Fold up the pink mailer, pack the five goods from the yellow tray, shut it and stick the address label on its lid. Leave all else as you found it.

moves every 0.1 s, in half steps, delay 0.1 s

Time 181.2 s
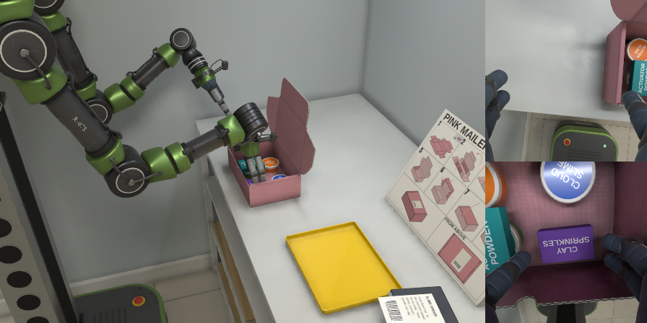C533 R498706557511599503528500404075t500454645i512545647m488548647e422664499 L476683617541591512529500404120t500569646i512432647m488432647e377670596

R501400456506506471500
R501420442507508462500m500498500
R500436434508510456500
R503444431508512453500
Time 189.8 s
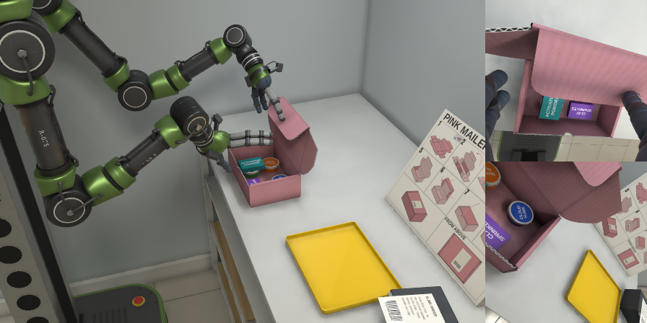C533 R497680536581553523558428462126t500402631i512597632m488597632e389671483 L513676590528595490540478411120t500569645i512432647m488432647e411657598

Rt500512508i500488508m500488508
Rt500510507i500491506m500491506
Rt500511508i500488508m500487508
Rt500511507i500488507m500487507
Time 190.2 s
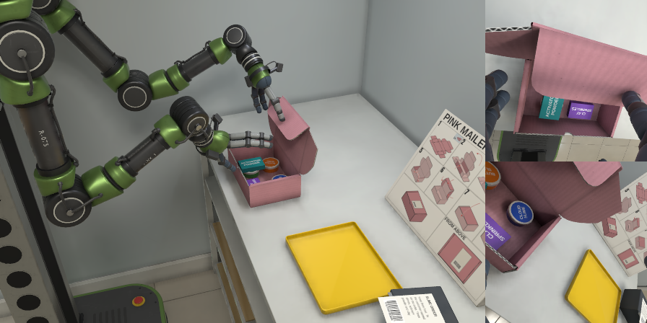C533 R497680536581553523558428462126t500415639i512584640m488585640e389671483 L513676590528595490540479411120t500569645i512432647m488432647e411657598

Rt500513505i500487505m500487505 Lt500497501
Rt500515502i500486502m500488502
Rt500512501i500489501m500488501
Rt500511500i500488500m500488500
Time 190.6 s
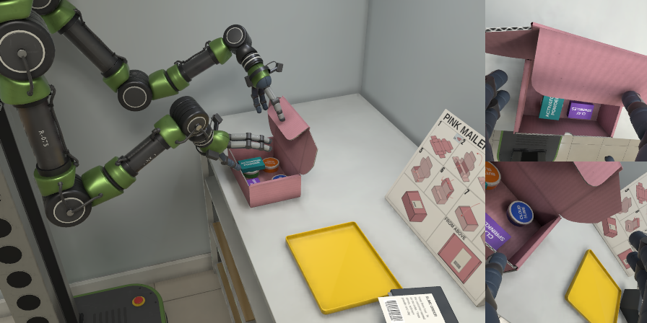C533 R497680536581553523558428462115t500434646i512565647m488566647e389671483 L513676590528595490540479411120t500569645i512432647m488432647e411657598

Rt500511500i500489500m500488500
Rt500510500i500489500m500489500
Rt500510500i500489500m500488500
Rt500510500i500489500m500488500
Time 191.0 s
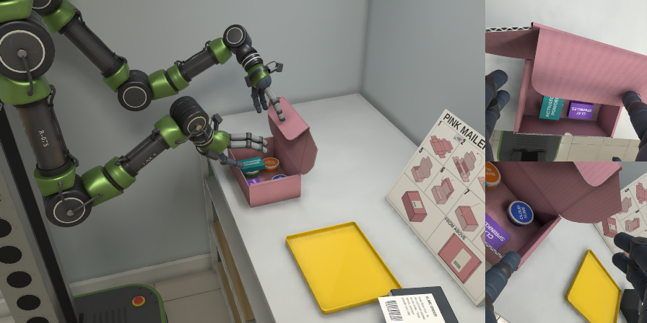C533 R497680536581553523558428462089t500446646i512552647m488552647e389671483 L513676590528595490540479411120t500569645i512432647m488432647e411657598

Rt500503500i500499500m500499500
Rt500512499i500491500m500491500
Rt500504500i500496500m500497500
Rt500503500
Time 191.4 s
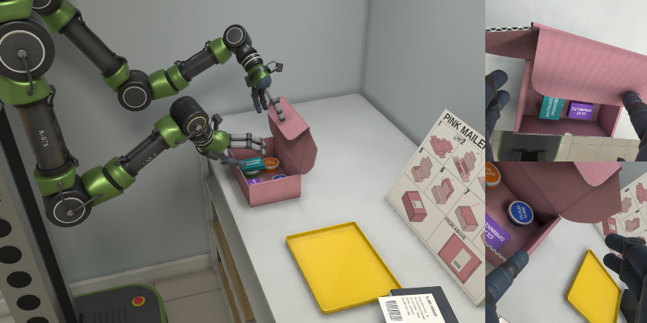C533 R497680536581553523558428462072t500455646i512545647m488544647e389671483 L513676590528595490540479411120t500569645i512432647m488432647e411657598

Rt500499500i500499500
hold
L496496500
L485476498
L478456494
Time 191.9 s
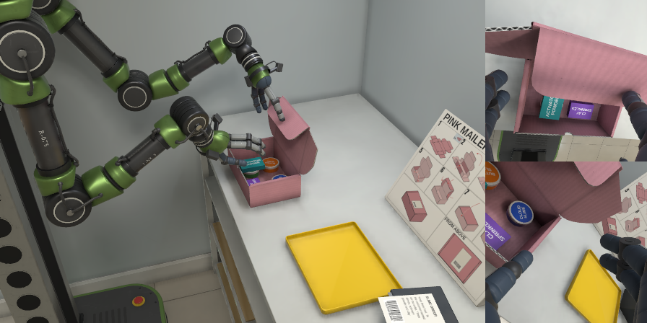C533 R497680536581553523558428462070t500456646i512543647m488543647e389671483 L513675590528595490540479411119t500569645i512432647m488432647e411657598

L478438494
L486430496
L502426501
L511434505
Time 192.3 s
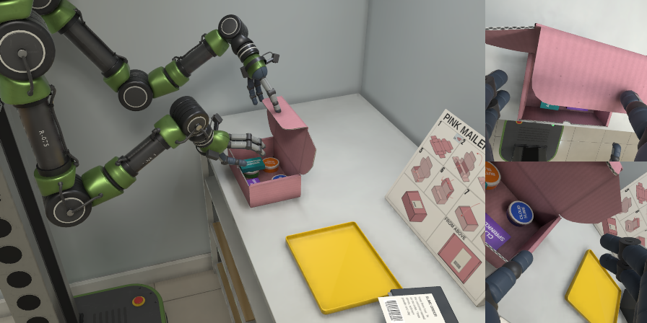C533 R497680536581553523558428462070t500456646i512543647m488543647e389671483 L511666589528596490540479411117t500567646i512432647m488432647e413656598

L512452503t500501500
Lt500502499
L502488501t500502499
hold
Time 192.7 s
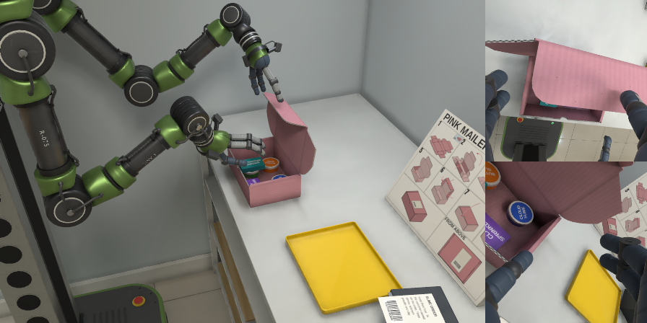C533 R497680536581553523558428462070t500456646i512543647m488543647e389671483 L512660590527596490540480411119t500568646i512432647m488432647e416654599

Lt500501500
hold
R503498499506500501500 L489496507501502494500t500493500i500506500m500506500
R515498498520502505500 L465492523503506480500t500488500i500511500m500512500
R531496496534504509500 L439488538505512465500t500489500i500511500m500511500
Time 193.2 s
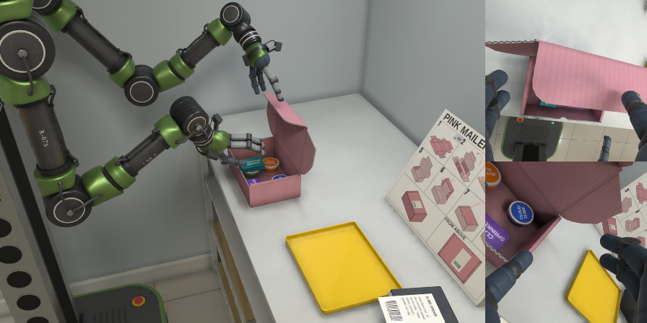C533 R497680536581553524558429461071t500456646i512543647m488543647e390671483 L512660590529595491540479411112t500565646i512436647m488436647e415655599

R539496494544506513500 L423486549506514457500t500489500i500511500m500511500
R544496494548506513500 L419492551507516450500t500489500i500511500m500511500
R545496495550506514500 L426506548509516451500t500489500i500511500m500511500
R546496493550506514500 L437522546510516450500t500498500i500501500m500501500
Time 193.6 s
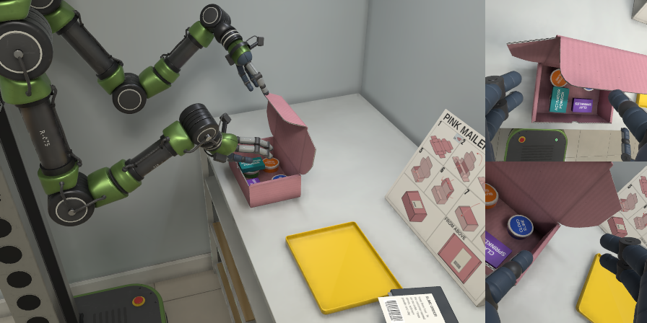C533 R503680535578552534561443445071t500456646i512543647m488543647e393671484 L502658598549587490527474407083t500550646i512450647m488450647e398663600

R546496493550506514500 L447540540510516450500t500487499i500510500m500510500
R546496493552506515500 L459552536511514448500t500497500i500504500m500504500
R545496495553506514500 L468562532513512449500t500487498i500511499m500511499
R545498495552506515500 L482564529513512449500t500503500i500500499m500500499
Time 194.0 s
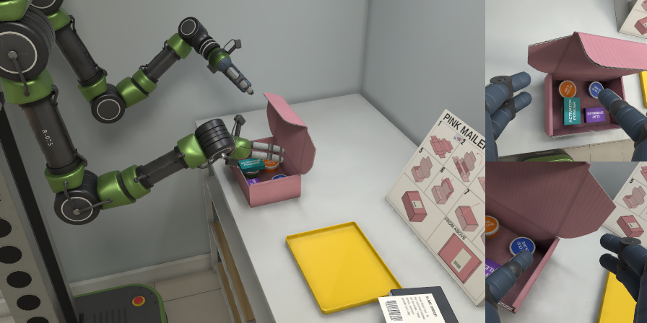C533 R511680535575547546563469429071t500456646i512543647m488543647e398671484 L494665605572569489511474404065t500541645i512458647m488459647e381669597

R546498493550508514500 L499564525515510448500i500499500m500498500
R548498494550506514500 L518560520515510448500
R554498496550506514500 L538558519515510448500t500502500
R562500503548502513500 L557552519513512452500i500499500
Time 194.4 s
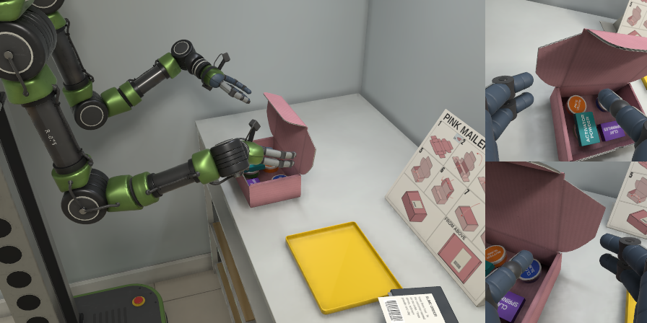C533 R519679535573539555562494422071t500456646i512543647m488543647e404670484 L496674608587548489498480402069t500544645i512458647m488457647e372670595

R576502509542496512500 L575542520510514461500
R584506519533490511500 L588532521503516472500
R585506529522486506500 L592520519499518483500
R571504537 L585512508
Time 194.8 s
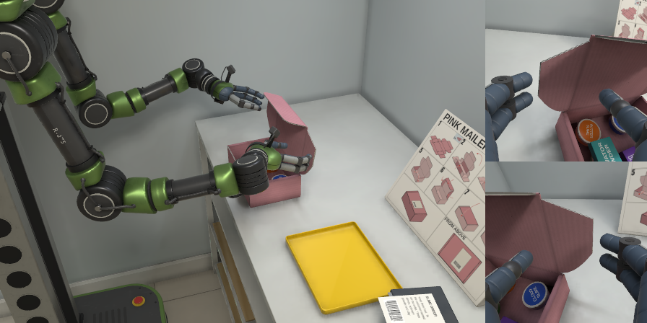C533 R530680537570532564564512424071t500456646i512543647m488543647e418667484 L507679611593533484488484402070t500544645i512457647m488457647e382668600

R541502549504496500500 L562504484500504496500
R512498550498508499500 L538500465504492500500
R486496541494522499500 L511498460508478502500
R477496526488532497500 L496494465512468503500
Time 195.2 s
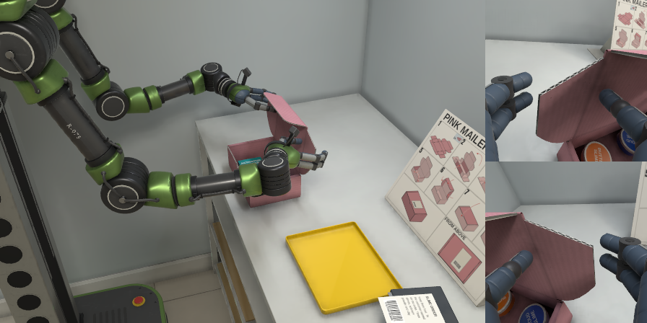C533 R537681544569531566565515425071t500456646i512543647m488543647e422665486 L517681609594531482486485402070t500544645i512457647m488457647e387667600

R475496518486540496500 L488496469514462504500
R476496516486542496500 L490496475514458504500
R479498515487542494500m500499500 L491498476514458504500
R478498517485542493500 L491498476514458504500
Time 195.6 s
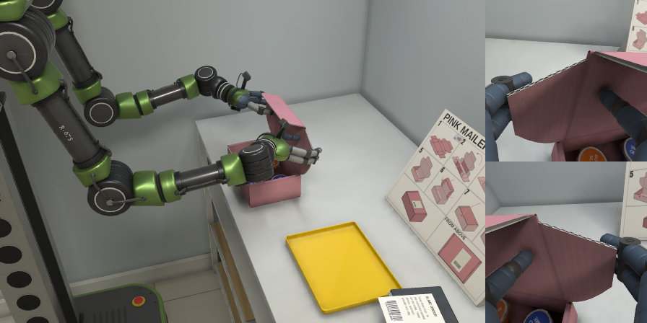C533 R534681546581534548549508413072t500456646i512543647m488546647e412668487 L516681604594534503506492401070t500544645i512457647m488456647e379669595

R478498517485544493500m500499500 L490496475514458504500m500502500
R478496517487538494500t500505500i500496500m500496500 L490494475513462501500
R483494513493526496500t500510499i500491499m500491500 L493494481509474501500m500503500
R489494507497514498500t500515498i500487499m500487500 Li500502500m500504500
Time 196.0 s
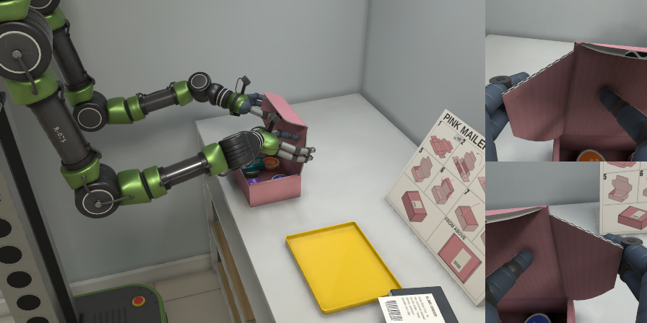C533 R531681548590535527529500404071t500458646i512544647m488547646e405670488 L515681602590535526528500404072t500544645i512455646m488455646e375670591

R495496504t500496500i500499500m500497500 L499496494503494499500
Ri500504500 L499498497i500503500m500504500
Ri500507500
Rt500495500i500504500
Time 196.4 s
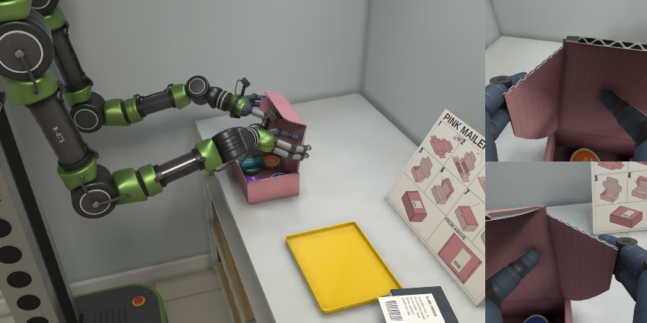C533 R531680548591534523525499403067t500459645i512542646m488543647e404670488 L515680601589534530532501405070t500544645i512457646m488457646e374670591

R494498501498504499500t500506500i500495500 L497498501t500495500i500501500m500501500
R489500503496514500500t500511500i500488500m500499500 L496498507502498501500t500488500i500500501
R482502503492524498500t500511500i500493500 L494500513503494502500t500491500i500508500m500508500
R475502506492528498500t500511498i500491499m500489499 L491502515506486501500t500482496i500518498m500518498
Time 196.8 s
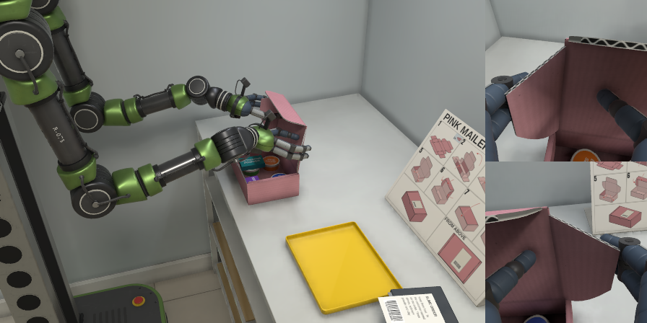C533 R530680549592534520522498402061t500464646i512539646m488544646e403670488 L515680602589534531532502405062t500537645i512457647m488457646e374670591

R472502511494524499500t500520494i500482497m500478497 L488502512508482502500t500473491i500527495m500527495
R470502514t500527489i500475494m500472494 L486502496506484501500t500474490i500523494m500524494
R471502520498508499500t500520492i500480496m500478496 L485502482t500510504i500497502m500498502
R473502521500502500500t500485506i500505503m500504503 L486502470i500488504m500490504
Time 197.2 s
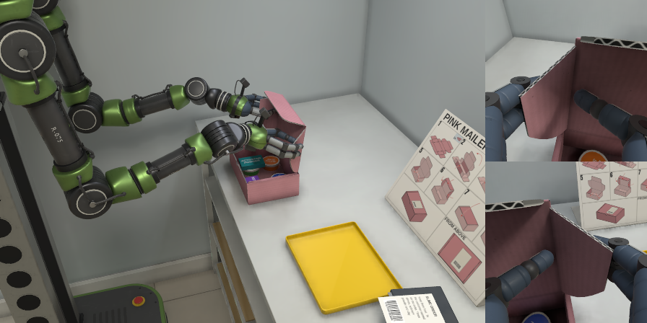C533 R526681550594534508510495401018t500488638i512522643m488524643e400670488 L513681603586534539539505408013t500510637i512481643m488479643e373670590

R475502522500498500500t500478509i500513505m500510504 L487502468500500500500i500486504m500488504
Ri500514504m500512504 L490502475i500492502m500494502
Ri500509501m500506501 L494500487t500502500i500496501
Rt500497500
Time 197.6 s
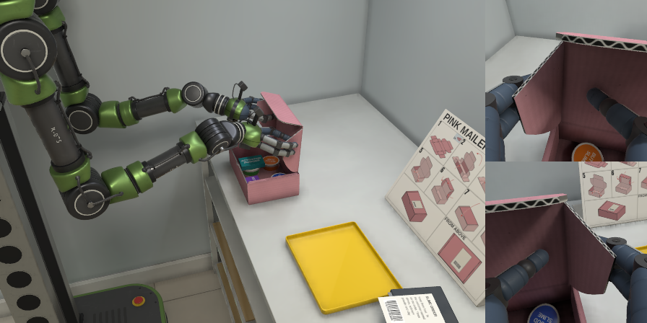C533 R523681553594534508511494401048t500470645i512534648m488534648e398670488 L512681599586534539540505408049t500532646i512465648m488465648e371671590

Ri500502500m500500499 Li500501500m500502500
Ri500499500m500498500 Li500502499m500503499
R494498501i500497500m500497500 L495498497i500503499m500504498
R489498507501498498500i500496500m500496500 L491498492499502497500i500504499m500504498
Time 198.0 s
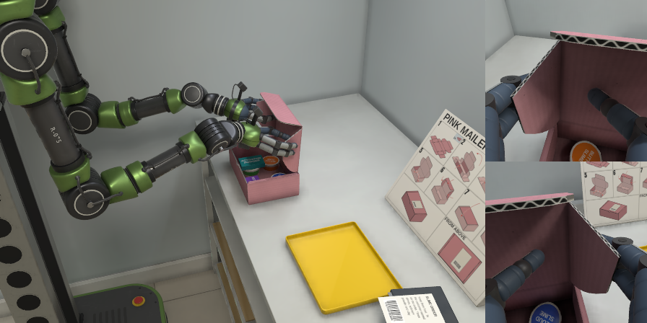C533 R523681553594534508511494401050t500468645i512536647m488535647e398670488 L512681599586534539540505408048t500532646i512466647m488466647e371671590

R483498513502498497500i500496499m500496499 L488500485499504497500m500504499
R480500518i500496499m500495499 L488500478499504497500i500503500m500505499
R480500521502498497500i500496499m500495499 L491500476499504497500i500504500m500506499
R484500523m500494499 L497500475i500504499
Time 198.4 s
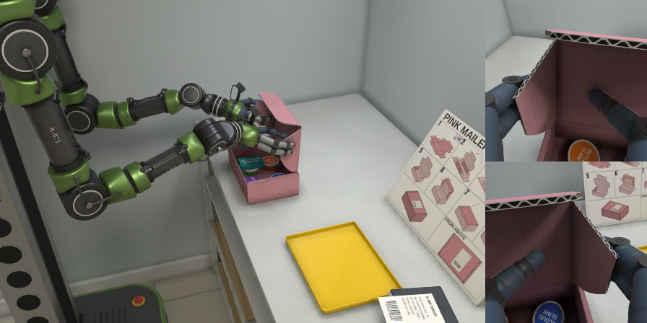C533 R521681555594533509512495401048t500468645i512533647m488534647e397671487 L510681597587533537538505408048t500532646i512467647m488466647e369671590

R489500521i500496500m500494499 L499500478i500504499m500506499
Rm500494499 Li500504499m500506499
R498500499502498501500i500495499 L496500500500502500500i500505499
R501498475502496501500 L489500521500506500500
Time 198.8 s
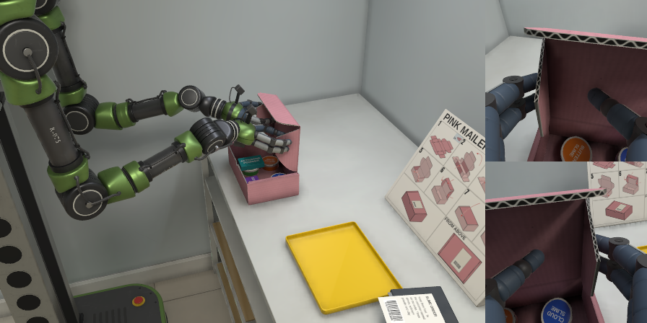C533 R520682558594532510512495401046t500468645i512532647m488531647e397670488 L510682594587532537537504407046t500532646i512468647m488469646e369671590

R506498457503492502500m500496499 L483498539498508499500
R509498444504490500500 L480496551496510500500
R507496450504490500500i500498500 L481496547497510498500
R505496465i500501500 L487496532i500499500
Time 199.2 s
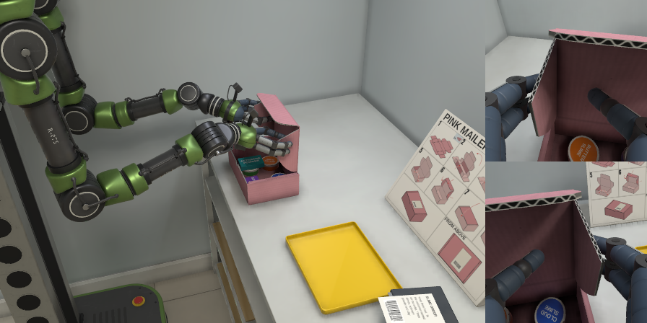C533 R521682552593533514516497401043t500468645i512528646m488528646e395671486 L508682600589533532533503406043t500532646i512472646m488472646e367671590

Ri500502501m500499500 Li500498501m500501500
Rm500501500 Lm500499500
hold
Ri500501500 Li500499500m500498501
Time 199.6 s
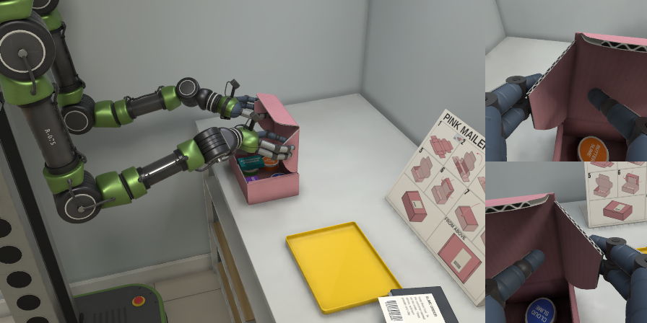C533 R521681549593533517518498402044t500468645i512530647m488528646e395671485 L507681602590532530531502405043t500532646i512470647m488472646e367671590

Rm500502500 Lm500498501
Rm500502501
hold
hold
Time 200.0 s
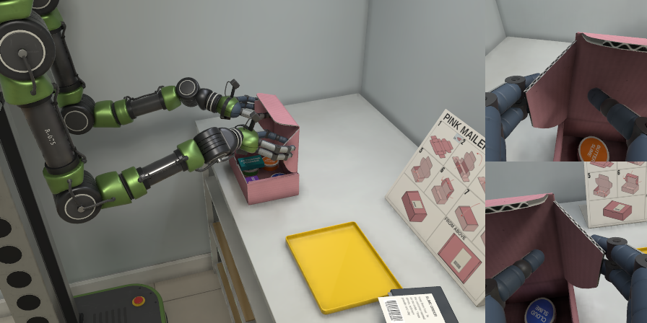C533 R521681549593533517518498402046t500468645i512530647m488531647e395671485 L507681603590532530531502405045t500532646i512470647m488470647e367671590

hold
R476494490502490513500t500496500i500504500m500504500 L471494498493508512500t500504500i500496500m500496500
R454490479501480524500t500495500i500505500 L445490497484516523500t500505500i500495500m500495500
R437484468504474535500m500504499 L424484498477524530500m500495500
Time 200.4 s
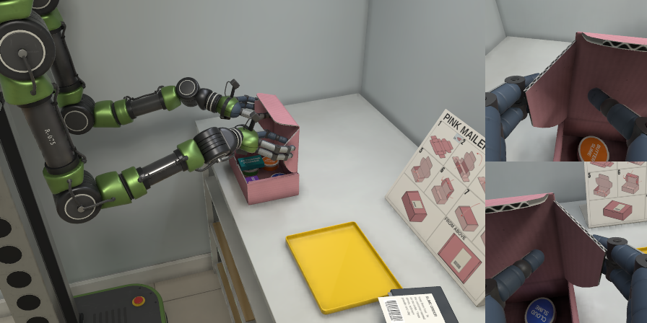C533 R520681548592535519520499402049t500466645i512532647m488533647e394671484 L506681602589535528529502404048t500533646i512468647m488468647e365671590

R436482463505472541500m500503499 L421480498472526534500m500497499
R449476461508474545500 L432474507469522535500
R467468458513478548500m500501500 L450468521465518535500
R491460457517484548500m500499500 L470460533461512532500
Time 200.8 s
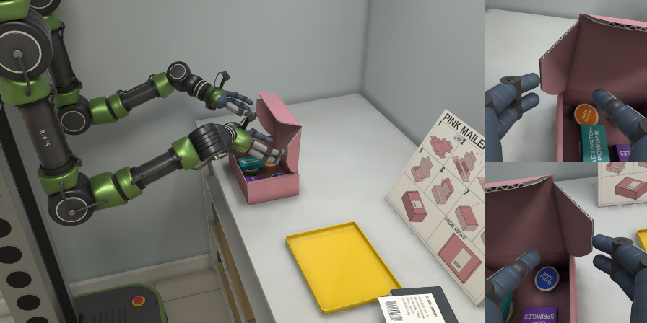C533 R511679543579553533533508406055t500463645i512535647m488536646e393671484 L494679602584553511518491402055t500536645i512465647m488464646e365671590

R507454455520490548500 L485454543458508530500m500501500
R519450458522496549500 L495450546456504529500
R527450460523500550500 L502450546456500529500
R533454469522504549500 L512454542456496529500
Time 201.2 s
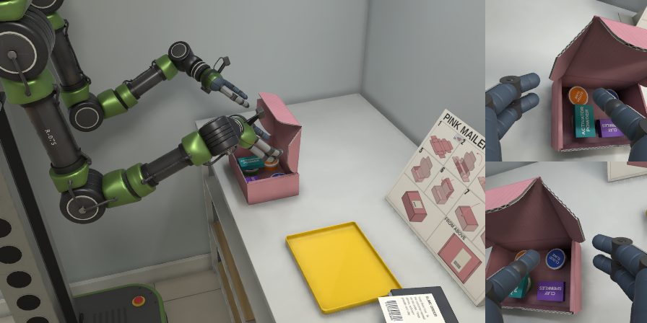C533 R512672536559568544533530410055t500463645i512535647m488536646e405670485 L492672609573568492517470406054t500536645i512465647m488465646e375670596

R540460477523510547500 L523462540457490528500
R547468489519518545500 L536468534460482527500
R554474500519524542500 L547476527462476528500
R558480510517528541500 L555482522464472527500
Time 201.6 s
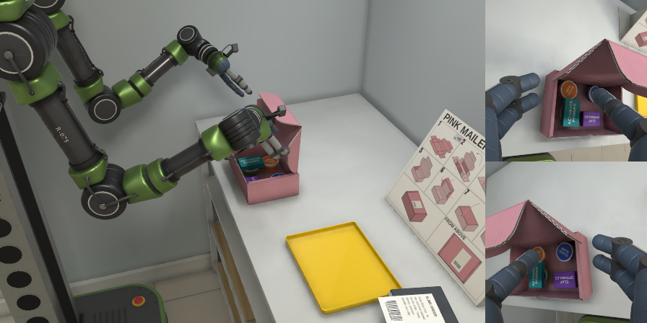C533 R518667534545575549517546413055t500463645i512535647m488536646e417667485 L497667614563575481530454417054t500536645i512465647m488465646e386667602

R561484516515532540500 L559486518465468526500
R561488519515534540500 L562488514468466525500
R558490520515532537500 L560488513469468523500
R543492515509524527500 L544490508478476517500
